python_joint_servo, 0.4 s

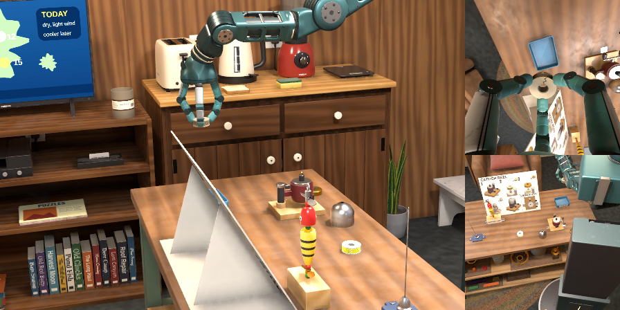R joints -20 54 38 -30 -64 -130, 669 162 241, 0 0 -100, -91 41 0, 36, tips 0 -25 152, 23 13 152, -23 13 152. Torso joints 835. Base. Camera 425 1996 697, 9 -95 -29, -100 -8 -3
arm.servo_j([-0.348, 0.939, 0.669, -0.521, -1.124, -2.262])
arm.gripper.move(0.036)
arm.move_thumb(0.000, -0.025, 0.152)
arm.move_index(0.023, 0.013, 0.152)
arm.move_middle(-0.023, 0.013, 0.152)
torso.move(0.835)
base.move(0.000, 0.000, 0.000)

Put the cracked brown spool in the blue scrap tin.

arm.servo_j([-0.348, 0.915, 0.728, -0.514, -1.151, -2.278])
arm.gripper.move(0.021)
arm.move_thumb(0.000, -0.016, 0.149)
arm.move_index(0.014, 0.006, 0.148)
arm.move_middle(-0.013, 0.006, 0.148)
base.move(-0.001, 0.000, -0.003)
